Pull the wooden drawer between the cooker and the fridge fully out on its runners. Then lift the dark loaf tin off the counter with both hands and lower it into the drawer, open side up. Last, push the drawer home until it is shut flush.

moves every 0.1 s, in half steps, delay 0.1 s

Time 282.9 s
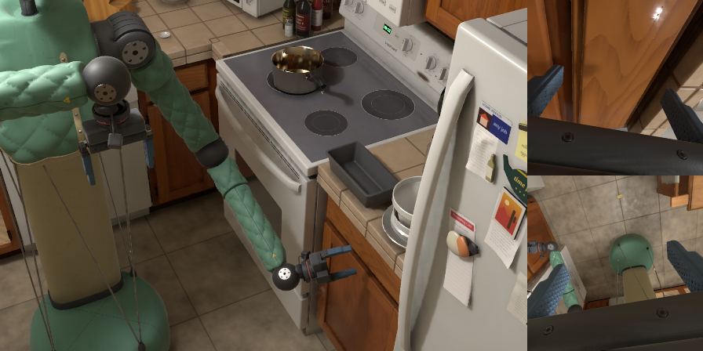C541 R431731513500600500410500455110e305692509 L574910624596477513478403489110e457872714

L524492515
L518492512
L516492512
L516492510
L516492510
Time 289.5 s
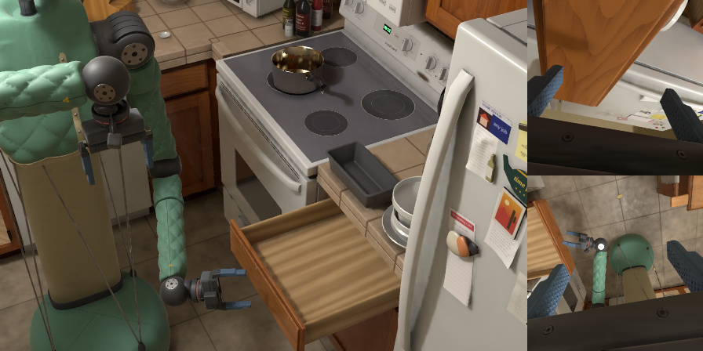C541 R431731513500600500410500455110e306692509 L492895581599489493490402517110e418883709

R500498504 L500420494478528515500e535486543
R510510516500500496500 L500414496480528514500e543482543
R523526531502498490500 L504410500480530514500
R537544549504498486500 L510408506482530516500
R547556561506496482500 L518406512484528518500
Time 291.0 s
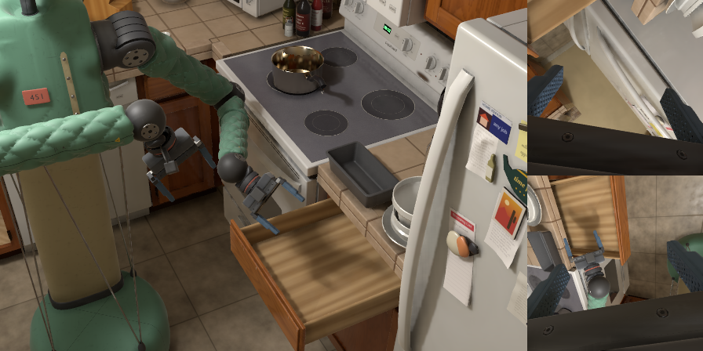C541 R463769551540590518424543451110e321721501 L524843603575539447559425529110e471844756

R554562571513492476500e544578497 L576486568521484530500
R552562571513494476500 L567490562521482528500
R550560567513496476500 L559490559521480526500
R552562571515494476500 L557488557521478526500
R552562569515494478500e548596511 L553488555521478528500
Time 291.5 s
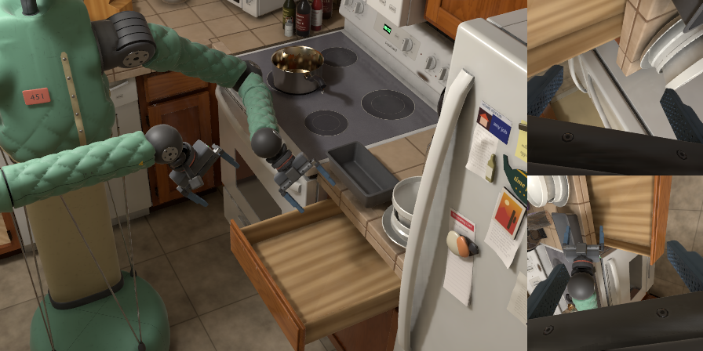C541 R478786569556577530438563453110e331740501 L543841620568565466573437526110e485827761

R552560567515496478500e550592517 L549490551521478526500
R550558567515498478500e548596521 L545490549519478524500
R550562571515498478500e551602527 L543488547519476524500
R550560571515498478500e551606533 L539490547519476526500
R550560569517498478500e545612537 L537488543521476524500
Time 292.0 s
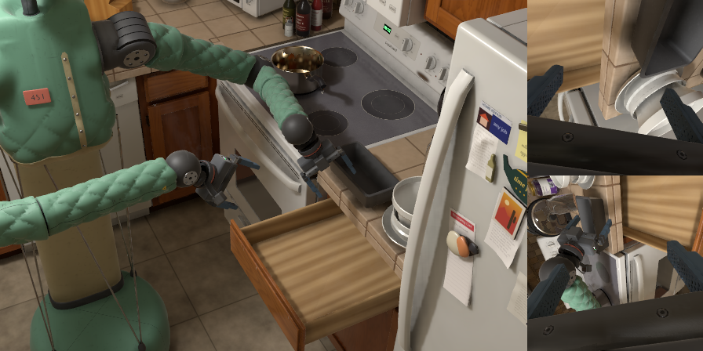C541 R493803587568559543454580461110e343764505 L557840634554584492581451532110e495820757

R547556563515500478500e543606541 L533492539518476522500
R541552559514500480500 L531488535516476520500e549450477
R529536543510500486500 L521492528512482516500e546442485
R519524532508500490500 L512490520508488510500e536448491
R506510516 L502492510e522470491
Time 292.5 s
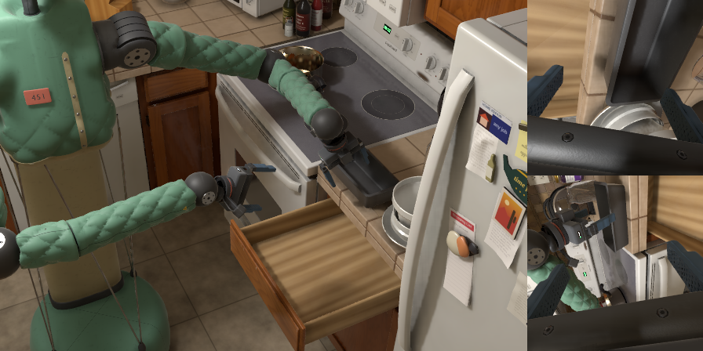C541 R505818603576541550470591472110e352789514 L566838643536592515582461542110e505810753

Le512488492
L496496502500500500500
R496496502
hold
hold
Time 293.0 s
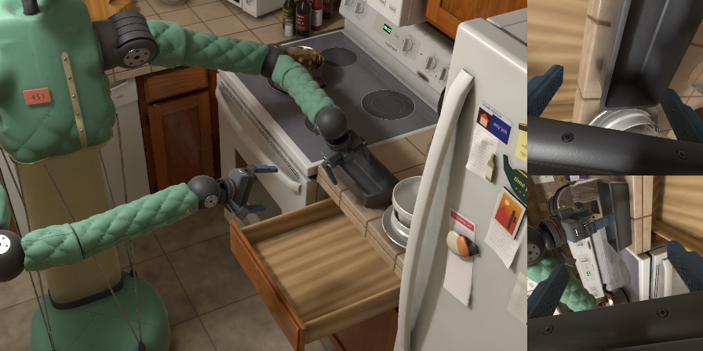C541 R506820604577538551472592474110e353792516 L567838644534593517582462543110e507807753

R496496504 L496494500
R494494504 L494494502
R492494504 L494494502
hold
hold
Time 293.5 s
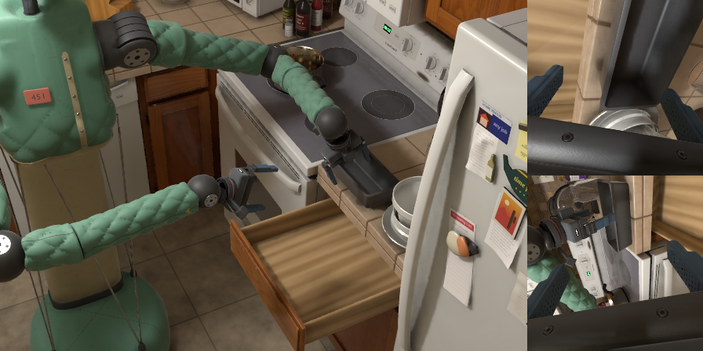C541 R506819605577538551472592474110e353792516 L567838645534593517582462543110e507807753

hold
L498516510500500500460e508478504
L500534518500500500460e508466516
L502544520500502500460e502480514
L504546518500502500460e496500506
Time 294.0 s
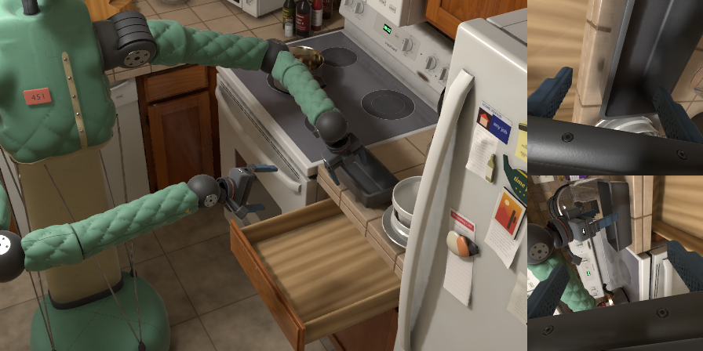C541 R506820605577538551472592474110e353792516 L567843647533593517582462543080e507804756

L508546516500500500475
L512544512
L510536510
L508526508
L502512504
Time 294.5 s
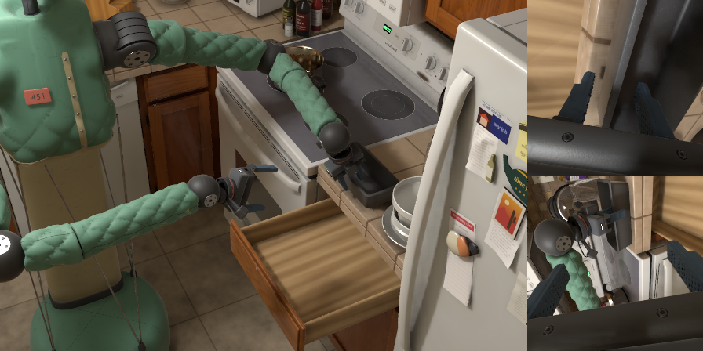C541 R506819605577538551472592474110e352792516 L571855650533593518582462543046e504805758

L498500502
hold
hold
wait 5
R496496502500500500460 L496494502500500500460
R496496502500500500460 L496496502500500500460
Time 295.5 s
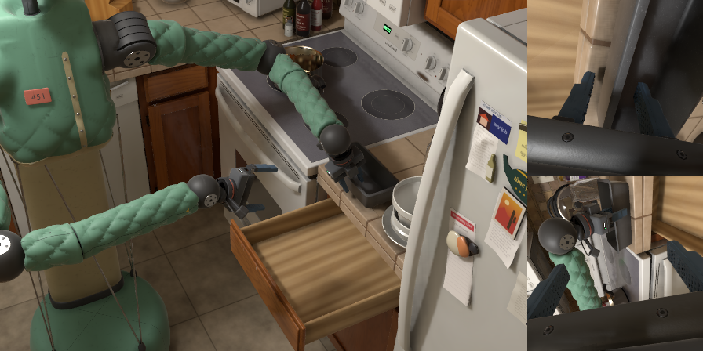C541 R506819605577538551472592474110e353792516 L571856650533593517582462543046e504806758

R496496502500500500460 L496496500500500500460
R496496504500500500460 L496496500500500500460
R496496502500500500460
R496498502500500500471 L498496502
hold
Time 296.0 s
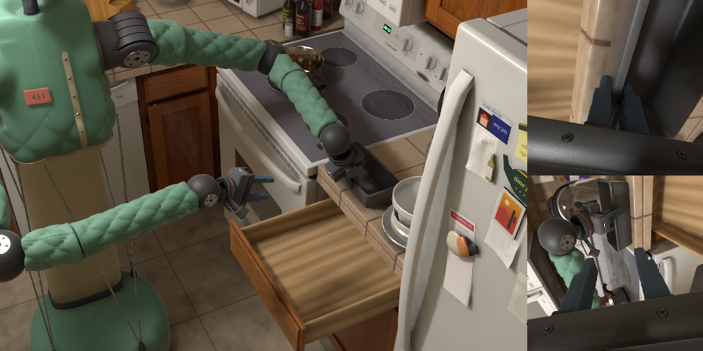C541 R506819605577538551472592474035e353792516 L571856650533593517582462543010e504806758

hold
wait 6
L494496502500504500500
L490496502500510500500
L486496504500518498500
L480496504500524498500
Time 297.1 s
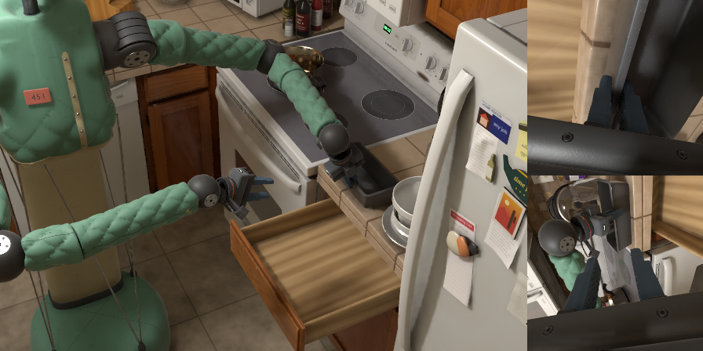C541 R506820605577538551472592474035e353792516 L570856650534593516584462539010e503806759

L478496506500528500500
L476498509500532500500
L478498509500534500500
L476498509502534500500
L478498511502534500500
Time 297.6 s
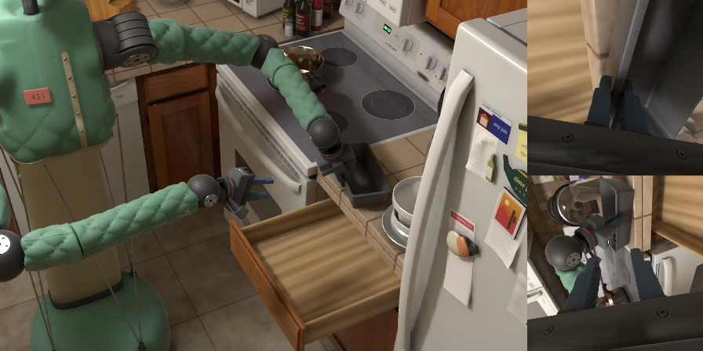C541 R506819605577538551472592474035e353792516 L565856652537593505591462514011e498805766

L480498510500534500500
L480498512500534500500
L480498512500534500500
L482498512500534500500
L484498514500534500500e487484522
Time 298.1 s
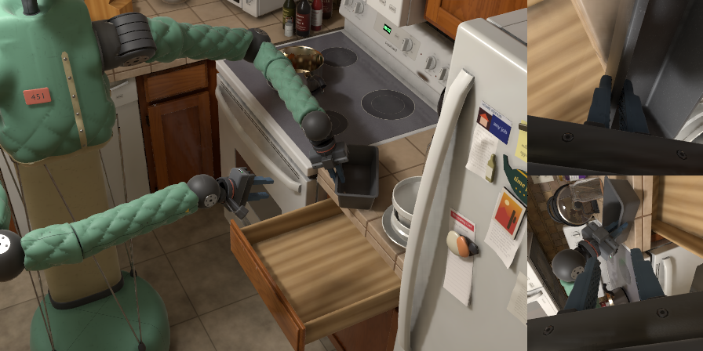C541 R506819605577538551472592474035e353792516 L560856654537593494591462485011e491804774

L486498514500532500500
L490498514500532500500
L490498512500532498500e486500512
L492498512500534498500e478520507
R502502510502502498500 L494498512500534500500e478524505
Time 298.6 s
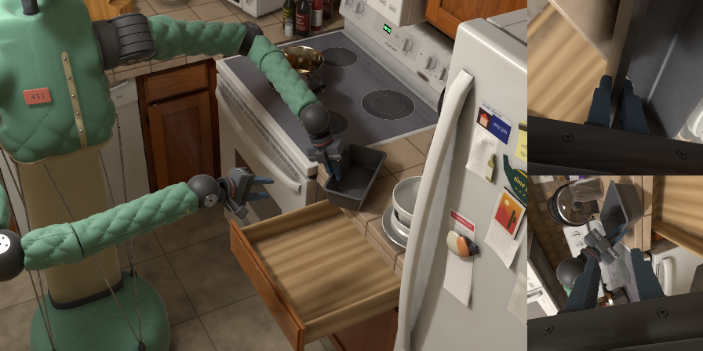C541 R506820605577538551472592474035e353792516 L558856657534592483582462458010e485802781

R513514522504502494500 L498498512500532500500e490506504
R527532535508502490500 L500498512500532500500e494502504
R539544547512502486500 L502498512500532498500e488518498
R545554557516504482500 L502498510500534498500e490522494
R545554563516506482500 L502498510500534500500e500504498
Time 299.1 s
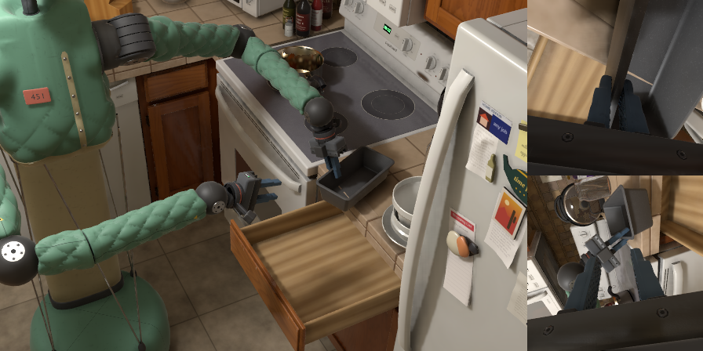C541 R513827613581528552479596481035e356804523 L558856660527592473566462435010e479806784

R545556563516508482500 L504498510502532500500e510488500
R545556563516508482500 L504498510502530498500e508496496
R543554559514510482500 L498498504500524498500e500516490
R543550555512510482500 L488498498500518498500e496526488
R539542547510510486500 L476498491500512500500e500520488
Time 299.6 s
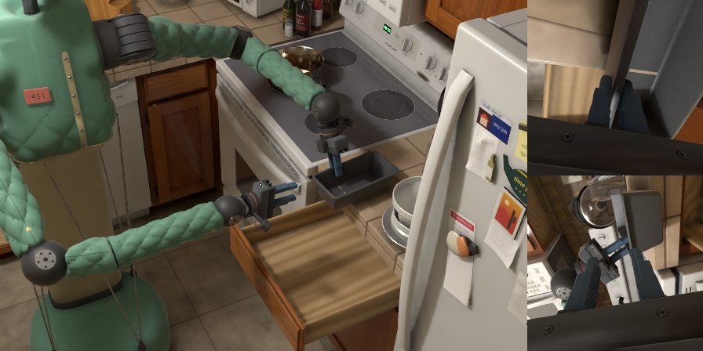C541 R526843629587507549494600495035e363831546 L559856662519593467546462420010e477808784

R533526535508508492500 L470498487500508500500e502510492
R529512525504504496500 L468498485
R530500521 L470496485
R530498517 L476496489
R528496517
